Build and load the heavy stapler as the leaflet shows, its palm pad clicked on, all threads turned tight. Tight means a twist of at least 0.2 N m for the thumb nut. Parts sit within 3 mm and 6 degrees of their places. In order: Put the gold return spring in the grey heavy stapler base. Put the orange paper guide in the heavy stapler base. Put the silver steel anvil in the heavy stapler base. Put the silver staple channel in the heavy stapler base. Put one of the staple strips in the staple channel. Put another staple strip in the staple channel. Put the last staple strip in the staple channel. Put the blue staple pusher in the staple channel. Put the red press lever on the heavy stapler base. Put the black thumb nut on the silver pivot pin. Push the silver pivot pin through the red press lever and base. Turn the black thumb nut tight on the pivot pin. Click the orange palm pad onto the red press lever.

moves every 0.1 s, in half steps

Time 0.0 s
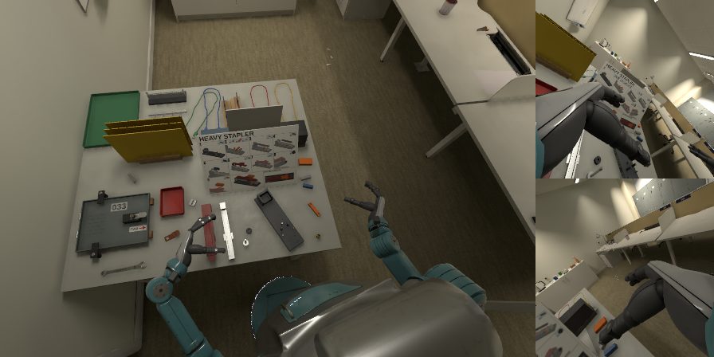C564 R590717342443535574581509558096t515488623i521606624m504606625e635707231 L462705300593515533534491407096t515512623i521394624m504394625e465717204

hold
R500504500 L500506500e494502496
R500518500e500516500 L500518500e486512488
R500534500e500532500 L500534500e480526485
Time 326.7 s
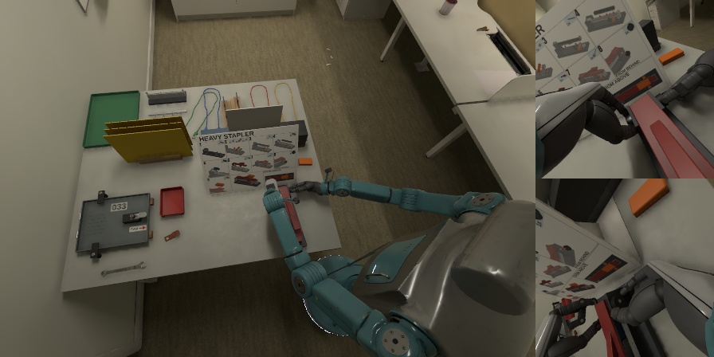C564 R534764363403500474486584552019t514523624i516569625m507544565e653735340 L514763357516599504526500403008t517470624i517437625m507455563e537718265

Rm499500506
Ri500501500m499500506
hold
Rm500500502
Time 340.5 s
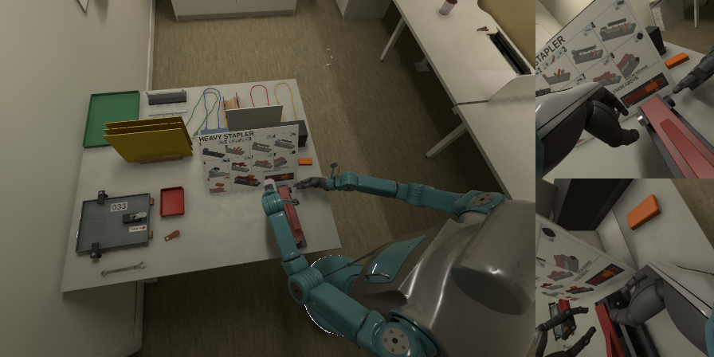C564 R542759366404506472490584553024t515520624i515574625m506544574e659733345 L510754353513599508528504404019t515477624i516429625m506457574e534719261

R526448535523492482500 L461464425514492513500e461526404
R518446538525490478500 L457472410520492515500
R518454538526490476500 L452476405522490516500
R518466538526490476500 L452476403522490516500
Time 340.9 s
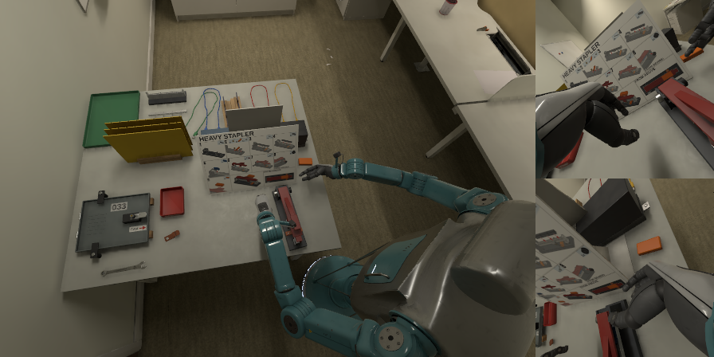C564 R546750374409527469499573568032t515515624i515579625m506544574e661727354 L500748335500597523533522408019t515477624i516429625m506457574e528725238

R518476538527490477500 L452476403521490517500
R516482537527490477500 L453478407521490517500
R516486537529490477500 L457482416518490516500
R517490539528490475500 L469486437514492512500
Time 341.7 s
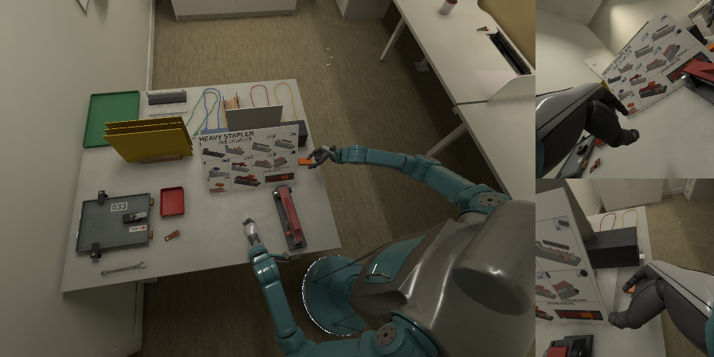C564 R554748390430568477507539592032t515515624i515579625m506544574e658714366 L488742312484591539536542417019t515477624i516429625m506457574e530726209

R517510534526490476500
R516514537527490477500
R516524537527490477500
R517536534529492477500
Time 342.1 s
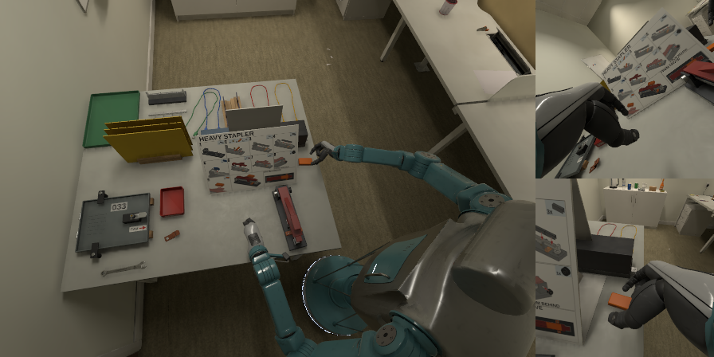C564 R559752399445582488505518598032t515515624i515579625m506544574e657711368 L488742312484591538536542417019t515477624i516429625m506457574e530726209

R516548532527492477500
R512552528522492480500
R510550522517494484500
R506538513513496490500
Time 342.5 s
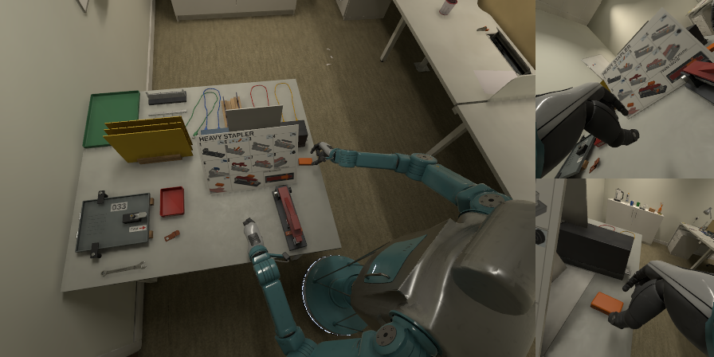C564 R562763404457590499502502600032t515515624i515579625m506544574e654713366 L488742313484591538536542416019t515477624i516429625m506457574e530726209

R503524507e497502499
R503512501
R501502502500500500500
R500500500
hold
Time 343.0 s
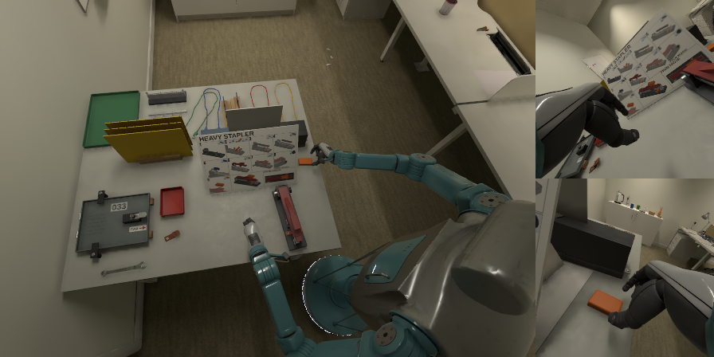C564 R562765405458591500501500600032t515515624i515579625m506544574e654713366 L488742313484591538536542417019t515477624i516429625m506457574e530726209

R498502501
R490510502
R481518502500498500500
R475528502
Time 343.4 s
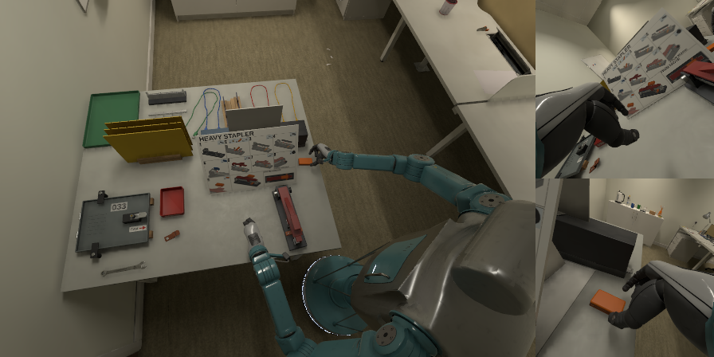C564 R560767405458591500500500600032t515515624i515579625m506544574e651714365 L488742313484591538536542417019t515477624i516429625m506457574e530726209

R473534503t500504500i500497500
R479530502t500506500i500495500
R489520500i500495500
R496510500t500504500i500495500
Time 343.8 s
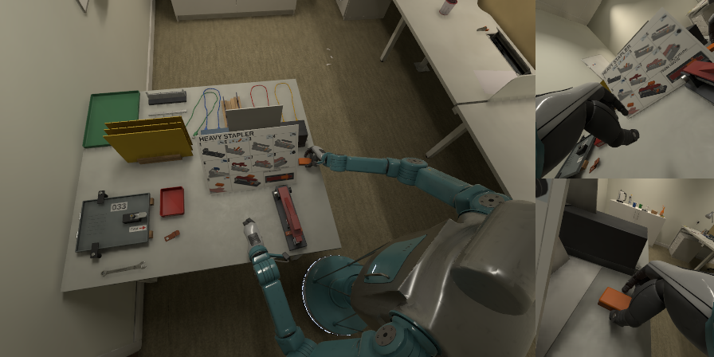C564 R556773406458591500500500600026t515519624i515576625m506544574e646715363 L488742313484591538536542416019t515477624i516429625m506457574e530726209

Rt500503500i500495500
Rt500503500i500495500
R500500500t500503500i500495500
Rt500499500i500499500
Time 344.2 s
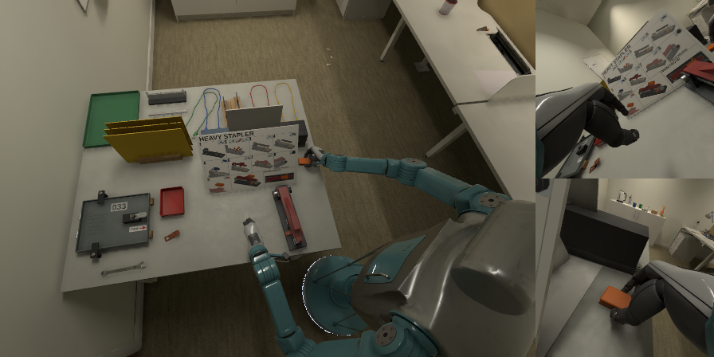C564 R556774406458591500500500600021t515521624i515571626m506544574e645715362 L488742313484591538536542417019t515477624i516429625m506457574e530726209

Rt501507499i501492499m500500499
Rt501517496i502484495m500500497
Rt502523494i503478493
R500498500500498500500m500500497
R500490500t502524493i503479493m500500497
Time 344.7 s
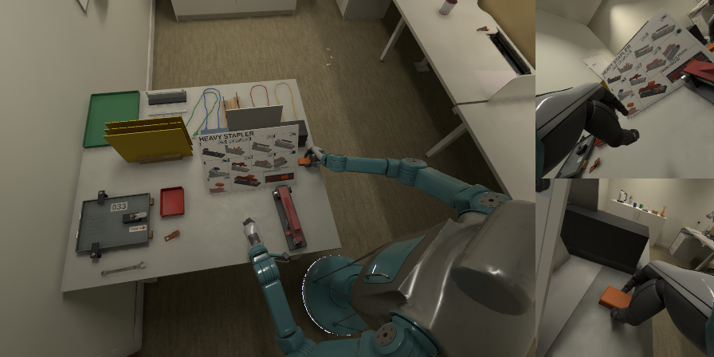C564 R556774406458591499499500600018t515523624i516568625m506544571e645715362 L488742313484591538536542417019t515477624i516429625m506457574e530726209

R500478496500498500500m500500497
R505466481501492502500m500500497
R509458461501484502500
R515458439501476502500m500500497e550490520
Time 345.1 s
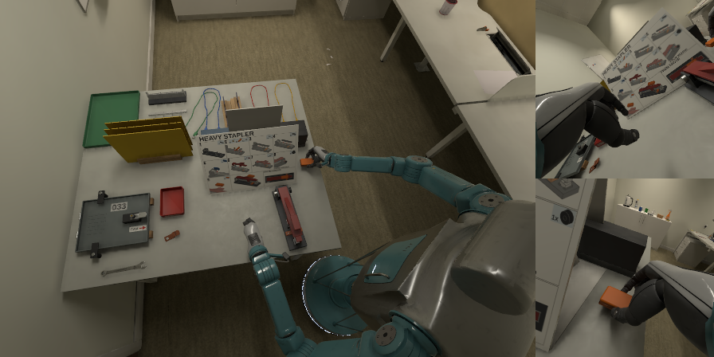C564 R557766400457590497491499600018t515524624i516568625m506544567e651714364 L488742313484591538536542417019t515477624i516429625m506457574e530726209

R516462421499468503500e555488517
R517466412500464504500m500500497e554490514
R514468411500462504500
R507470416500462504500m500501498
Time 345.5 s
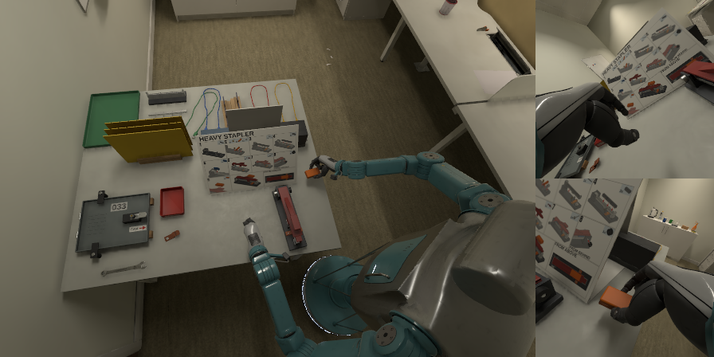C564 R560758381457589486466498594018t515524624i516568625m506544564e662712368 L488742312484591538536542417019t515477624i516429625m506457574e530726209

R502472425500462504500
R496476430499462503500
R491476434499462503500
R488476438500462504500
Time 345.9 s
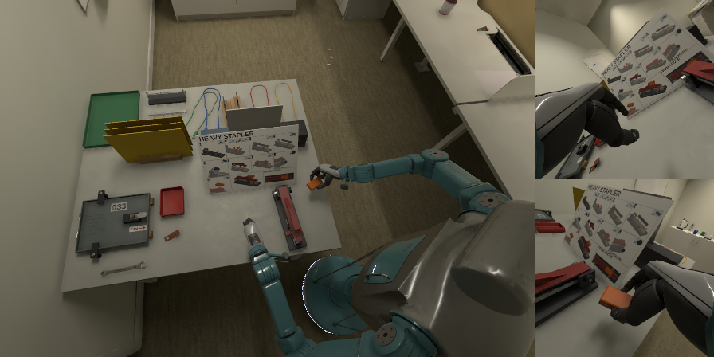C564 R559753366460588474441497581018t515524624i516568625m506545563e666710369 L488742313484591538536542417019t515477624i516429625m506457574e530726209

R489478439500462504500
R489478439500462504500e492480512
R487478440500464504500e488478514
R484478442502464504500
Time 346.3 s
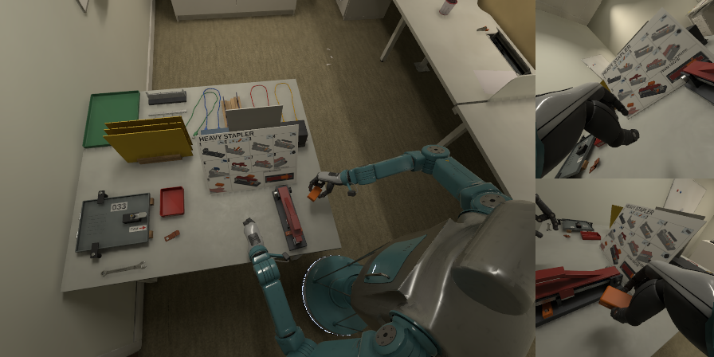C564 R557748352466587465421494561018t515524624i516568625m506545563e664706371 L488742313484591538536542417019t515477624i516429625m506457574e530726209

R481480445502462504500t503523493m500500499
R479480446500462504500
R478482449500462504500
R478480449500462504500
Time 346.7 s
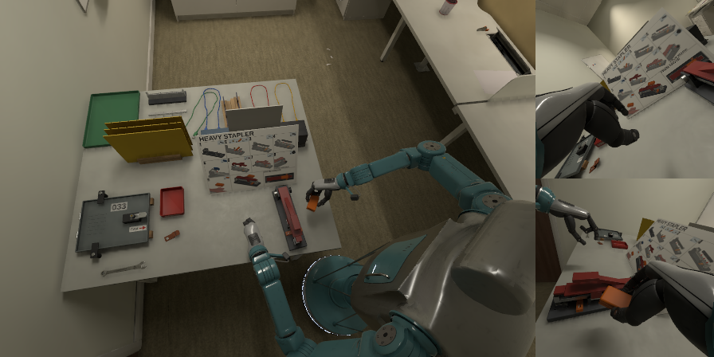C564 R552744340474587457407491537018t515524624i516569625m506545563e658703373 L488742313484591538536542417019t515477624i516429625m506457574e530726209

R476480449500464504500
R475482452500464504500
R470484456500462504500
R464488461502462504500
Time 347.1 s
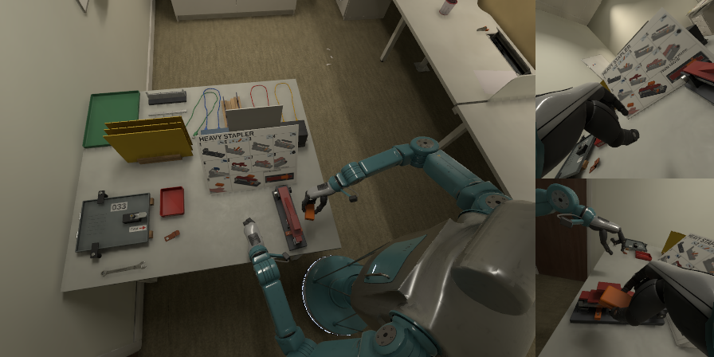C564 R547740330485586451401488510018t515524624i516569625m506545563e649698374 L488742313484591538536542417019t515477624i516429625m506457574e530726209

R456490469502464504500
R452492475502464504500
R454494479500464504500
R461502480500470504500
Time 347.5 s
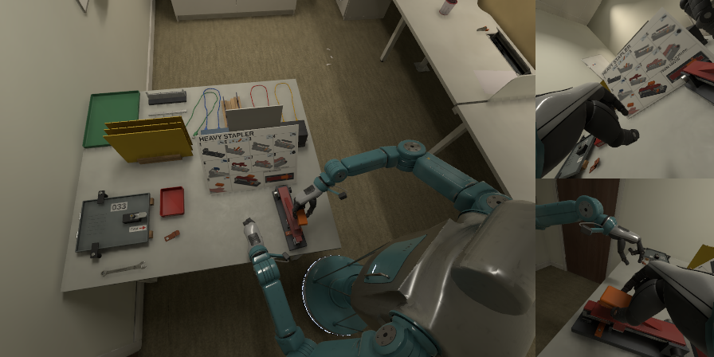C564 R537739325496586449402485484018t515524624i516569625m506545563e634697370 L488742313484591538536542416019t515477624i516429625m506457574e530726209

R469510485501478502500
R483512492501488502500
R494512496
R500510500 L500500500501500502500
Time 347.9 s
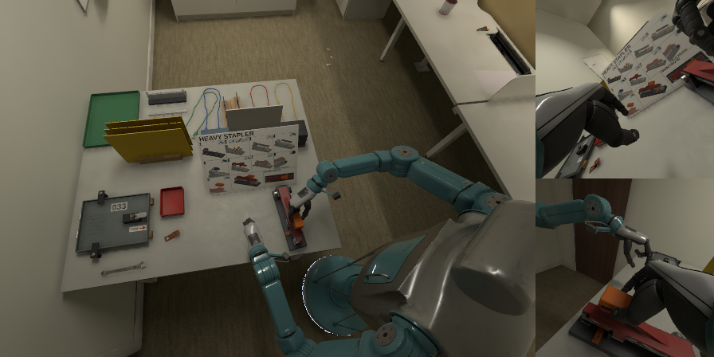C564 R534742323499586449404484476018t515524624i516569625m506545563e628699365 L488742313484591538536542417019t515477624i516429625m506457574e530726209

hold
hold
R500500500500498500500
hold
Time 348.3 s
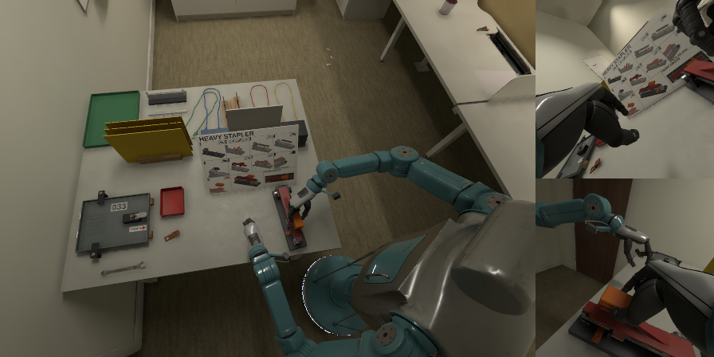C564 R534742323499586449404484476018t515524624i516569625m506545563e628700365 L488742312483591539536542417019t515477624i516429625m506457574e530726209

hold
hold
R500502500t504523494
R501506502
R501508502
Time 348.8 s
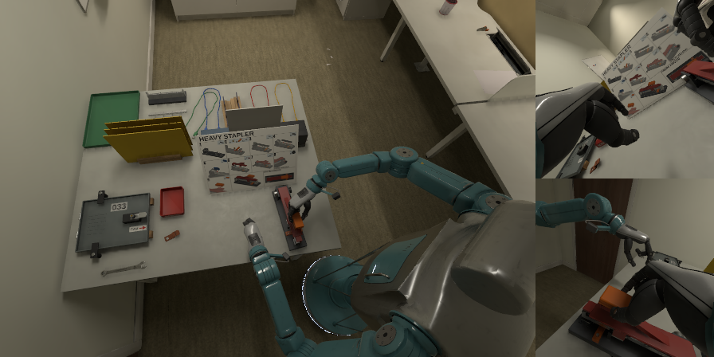C564 R534743323499586449404484476018t516524624i516569625m506545563e628700364 L488742312483591539536542417019t515477624i516429625m506457574e530727209

R498508501
R497508499
R498508496
R498504494503500497500
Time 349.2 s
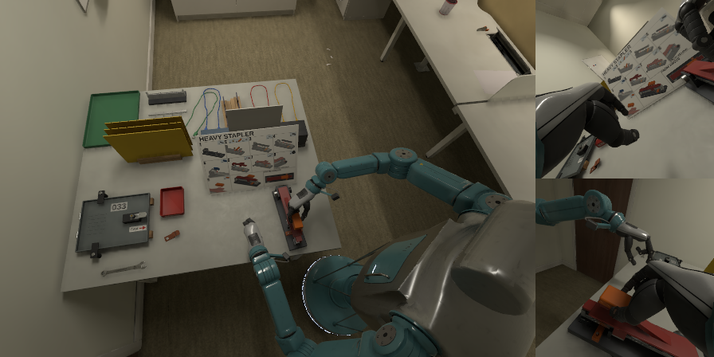C564 R534744323499586449404484475018t517524624i516569625m506545563e628701364 L488742313483591539536542417019t515477624i516429625m506457574e530727209

R495502493506500493500
R494504492512500486500
R495506493517500479500e463460496
R497504497515498485500
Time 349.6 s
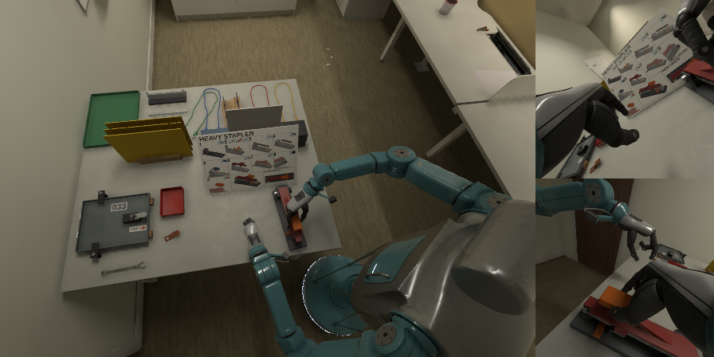C564 R533746322508590456403496475018t517524624i516569625m506545563e623696363 L488742313483591539536542417019t515477624i516429625m506457574e530727209

R498504501508500492500t501523493
hold
hold
hold
R500504500t502527491i503474491
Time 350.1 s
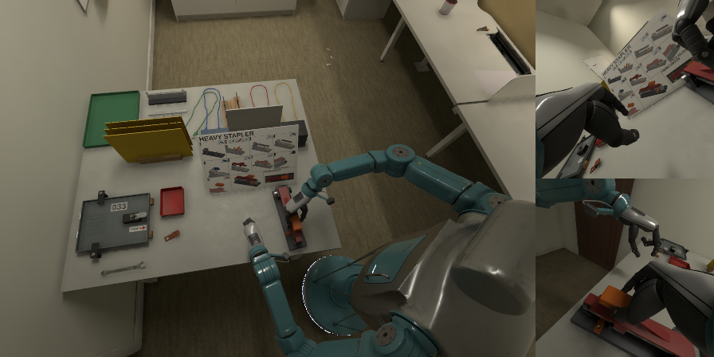C564 R533746322511591459403500474018t516524624i516569625m506545563e621694363 L488742312483591539536542417019t515477624i516429625m506457574e530727209

R500510500t503536486i505467486
R500514500t503537485i505465485
R501518502t503538485i506464485
R501522502
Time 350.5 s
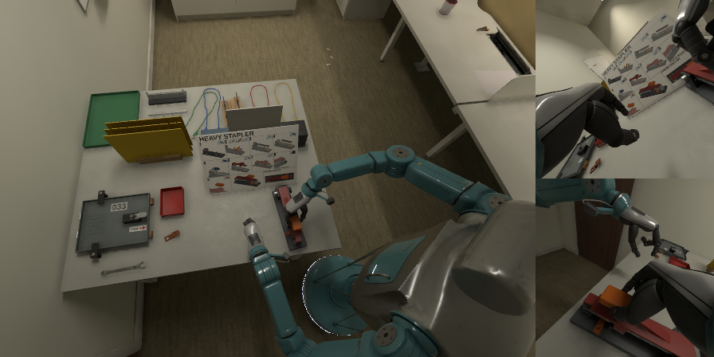C564 R533747322510591459403499474017t518525624i516568625m506545563e621695362 L488742312483591539535542417019t515477624i516429625m506457574e530727209

R502526499
Ri504464484
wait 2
R504526498
R504528498
R504530498
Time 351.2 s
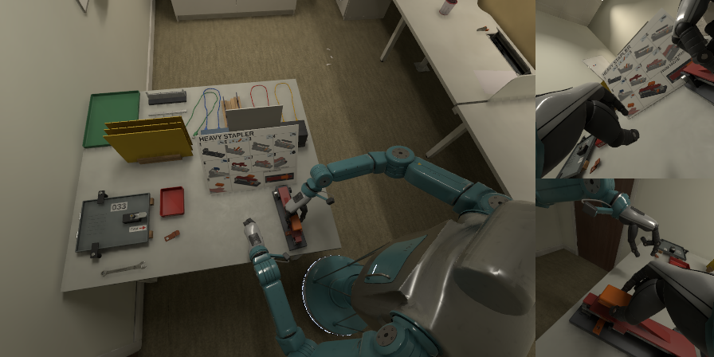C564 R533747322510590458403499474018t518524624i517568625m506545563e621695362 L488742312483591539535542417019t515477624i516429625m506457574e530727209

R504532498
R502532499
R502534499
hold
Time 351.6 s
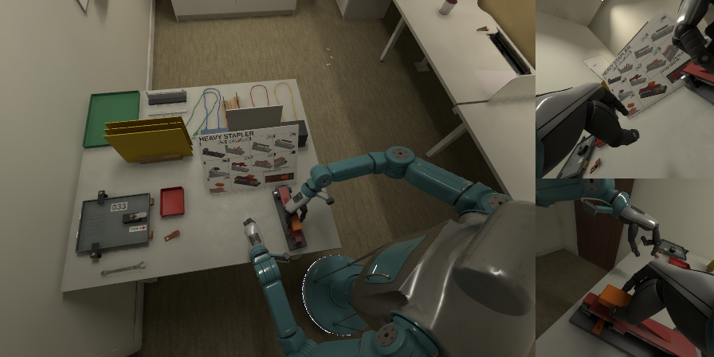C564 R533747322510590458403499474018t519524624i517568625m506545563e621696362 L488742312483591539535542417019t515477624i516429625m506457574e530727209

hold
R504522498t500536486i504466486
R504514498t500533488i504469488
R504504498t500530489i503471489
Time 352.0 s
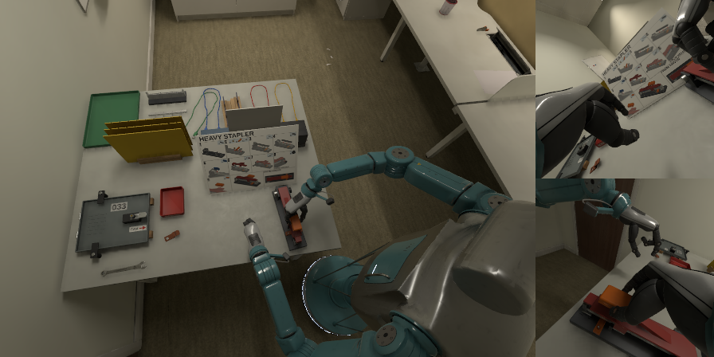C564 R533747322510590459403499474018t517524624i515568625m506545563e621695362 L488742312483591539536542417019t515477624i516429625m506457574e530727209

R503498501t501528491i505473491
R501498502t502527491i505474491
Rt502526492i504474491
Rt500525492i500475491
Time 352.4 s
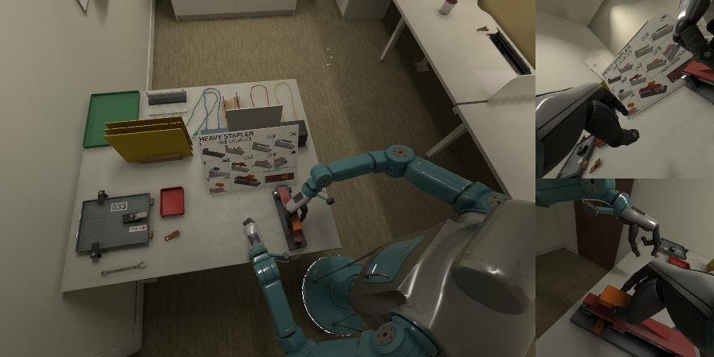C564 R533747322511591459403500475018t517524624i517569625m506545563e621695362 L488742313483591539536542417019t515477624i516429625m506457574e530727209

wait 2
R501500502t503524493i504476492
Rt501513497i502488497
Rt500500499i500499500
Rt500499500i500501500
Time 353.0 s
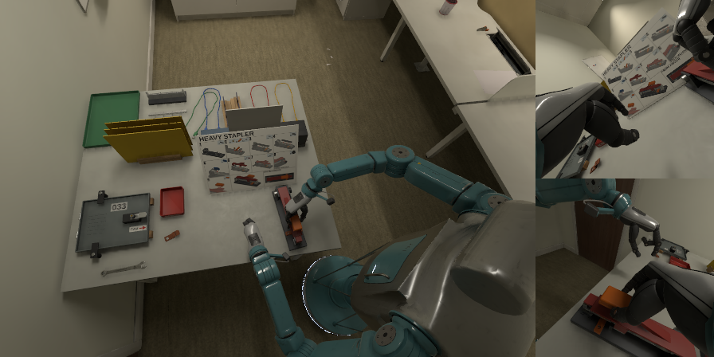C564 R533746322511591459403500474019t516523624i515569625m506545563e621695362 L488742312483591539536542417019t515477624i516429625m506457574e530727209

Rt500499500i500501500
Rt500499500i500502500
Rt500498500i500502500
Rt500494500i500506500m500499504
Rt500495500m500499506
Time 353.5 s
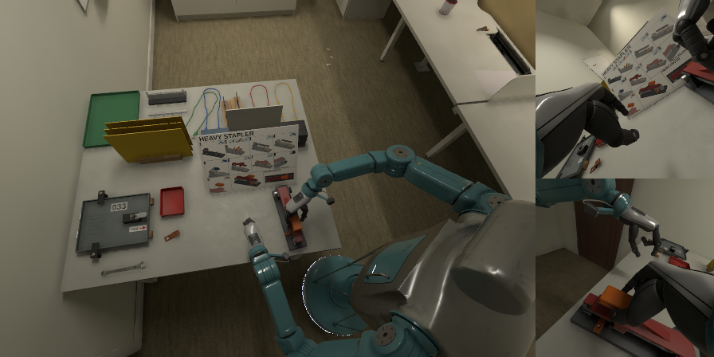C564 R533746322511591459403500475023t515521624i514572625m506545563e621695363 L488742313483591539536542417019t515477624i516429625m506457574e530727209

Rt500497500i501503500m500500506
Rm500500506
Rm500500506
Rt500501500
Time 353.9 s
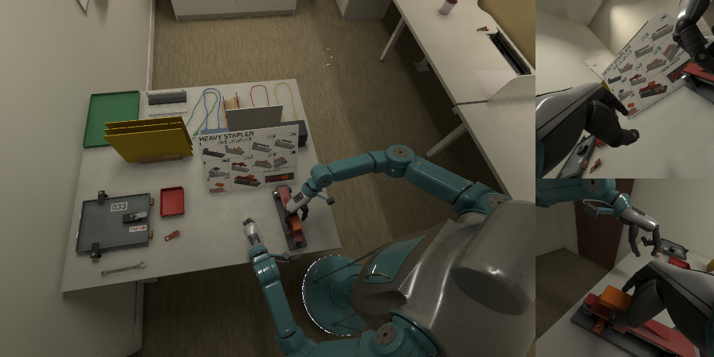C564 R533746322511591459403500475029t515516624i515576625m506544572e621695363 L488742313483591539536542417019t515477624i516429625m506457574e530727209

hold
hold
R500490500
R501478502
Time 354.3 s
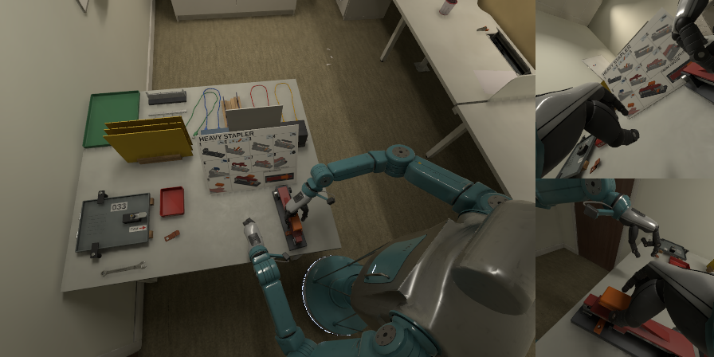C564 R533745322511591459403500474028t515517624i515576625m506544574e621695363 L488742313483591539536542417019t515477624i516429625m506457574e530727209

R508468508503502501500
R517464514506508504500
R532472528509514507500e546468541
R546486541513520510500
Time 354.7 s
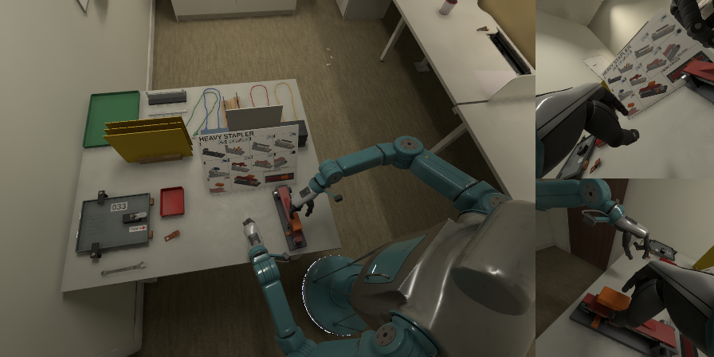C564 R538739327504593464402497482028t515517624i515576625m506544574e627689368 L488742312483591539536542417019t515477624i516429625m506457574e530727209

R558498549514526513500
R564504553516528513500
R564504553516528513500
R563504551517528514500
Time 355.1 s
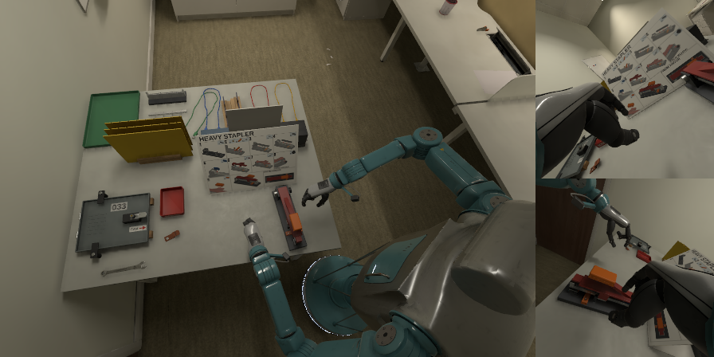C564 R551739338488596476401488501028t515517624i515576625m506544574e645687377 L488742313483591539536542417019t515477624i516429625m506457574e530727209

R562506554517530514500
R562506554517530514500
R562506554517528514500
R562508554519528514500
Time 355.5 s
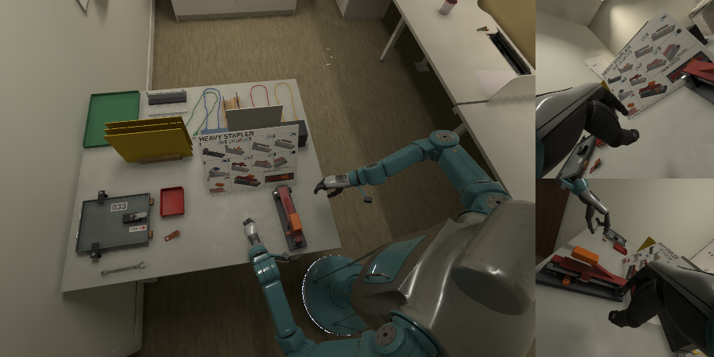C564 R564741350474596493405476521028t515517624i515576625m506544574e665692378 L488742313483591539536542417019t515477624i516429625m506457574e530727209

R562508554519530514500
R562506552519530514500e574512485
R558506549517528514500
R552506545516524513500
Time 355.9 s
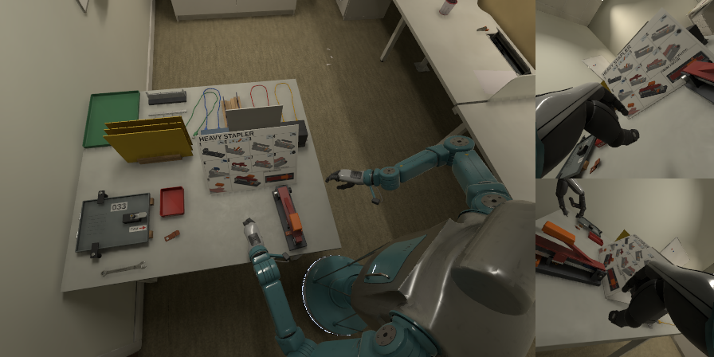C564 R577742362465593511414463536028t515517624i515576625m506544574e681695374 L488742312483591539536542417019t515477624i516429625m506457574e530726209

R539506535512518508500
R526504524509512505500
R512502512
hold
